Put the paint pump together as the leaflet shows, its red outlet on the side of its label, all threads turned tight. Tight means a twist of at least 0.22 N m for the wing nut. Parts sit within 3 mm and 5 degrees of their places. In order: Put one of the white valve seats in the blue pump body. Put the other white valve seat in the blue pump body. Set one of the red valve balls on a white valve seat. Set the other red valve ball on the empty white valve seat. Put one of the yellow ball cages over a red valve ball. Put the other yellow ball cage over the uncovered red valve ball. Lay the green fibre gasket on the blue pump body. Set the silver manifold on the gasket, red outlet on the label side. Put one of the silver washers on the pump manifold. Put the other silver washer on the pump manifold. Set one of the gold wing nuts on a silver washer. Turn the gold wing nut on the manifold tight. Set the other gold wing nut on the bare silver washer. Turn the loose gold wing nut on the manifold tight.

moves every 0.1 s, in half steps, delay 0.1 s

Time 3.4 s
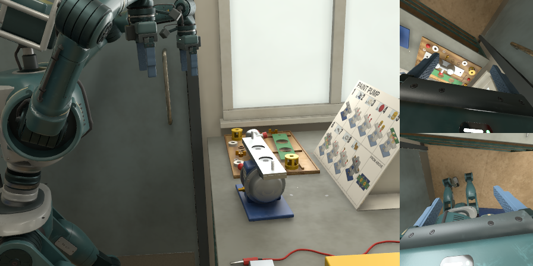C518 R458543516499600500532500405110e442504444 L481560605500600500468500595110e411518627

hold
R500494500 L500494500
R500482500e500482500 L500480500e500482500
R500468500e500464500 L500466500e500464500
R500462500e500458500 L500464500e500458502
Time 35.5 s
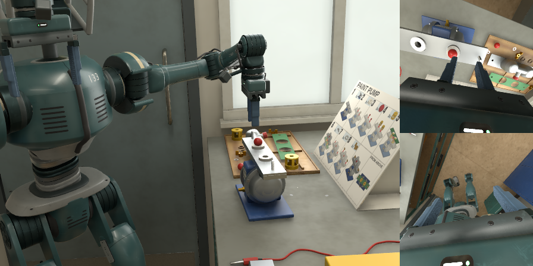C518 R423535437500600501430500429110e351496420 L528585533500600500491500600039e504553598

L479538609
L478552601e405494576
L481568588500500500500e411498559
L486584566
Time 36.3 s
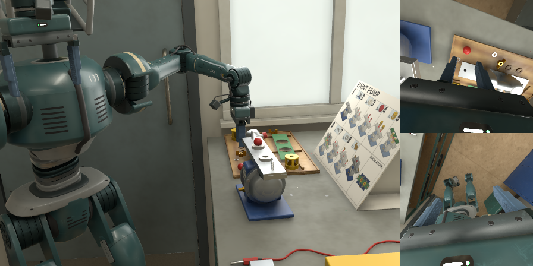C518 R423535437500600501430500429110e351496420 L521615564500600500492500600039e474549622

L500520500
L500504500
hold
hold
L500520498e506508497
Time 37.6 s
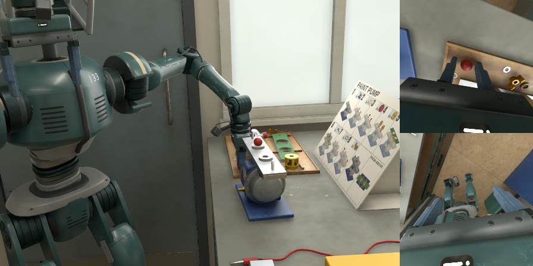C518 R423535438500600501430500429110e351496420 L521635564500600500492500600039e480550619

L500498500500500500479
hold
hold
hold
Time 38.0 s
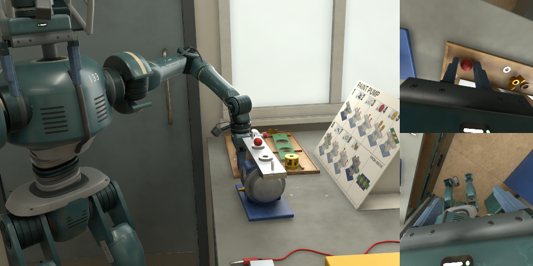C518 R423535437500600501430500429110e351496420 L521635564500600500492500600029e480550619

hold
hold
L500500500500500500492
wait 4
L500472500
L500440500
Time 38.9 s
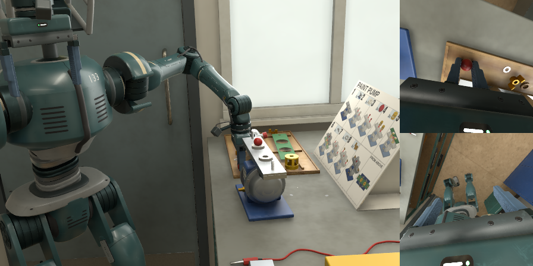C518 R423535438500600501430500429110e351496420 L521634564500600500492500600023e480550619

L500412500e475502513
L500392500e475506513
L500380496e485506508
L501380486e506506497
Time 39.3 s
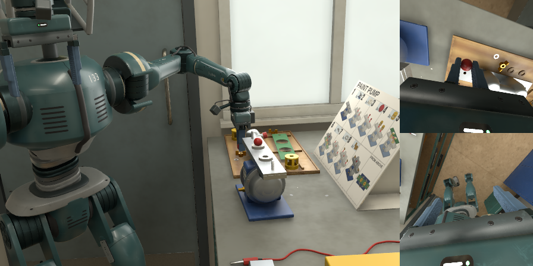C518 R423535438500600501430500429110e351496420 L521614564500600500492500600023e474550621

L506388463e536506482
L512404435e570508461
L515432406
L519458388
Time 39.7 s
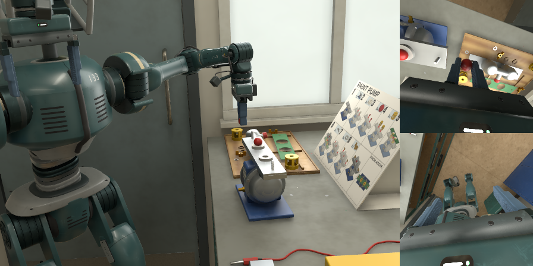C518 R423535438500600501430500429110e351496420 L523591554500600500492500600023e481551618

L522478379
L522486377
L520488375500498500500
L520488377
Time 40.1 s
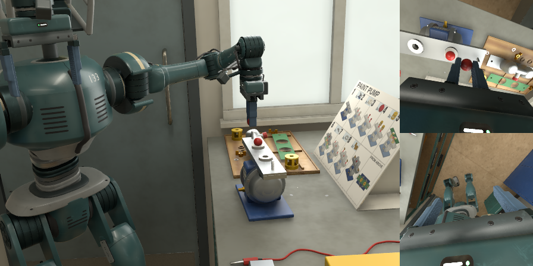C518 R423535438500600501430500429110e351496420 L528586528499600500492499600023e503553599

Re502500500 L520490379e555498388
L519494388e540494398
L514514418
L507536453
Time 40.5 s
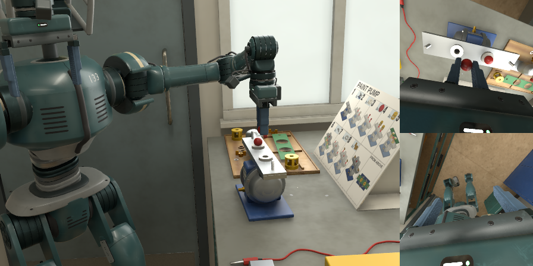C518 R423535437500600501430500429110e351496420 L531584506499600501491499600023e515553574

L504538481
L502526498
L500514502
hold
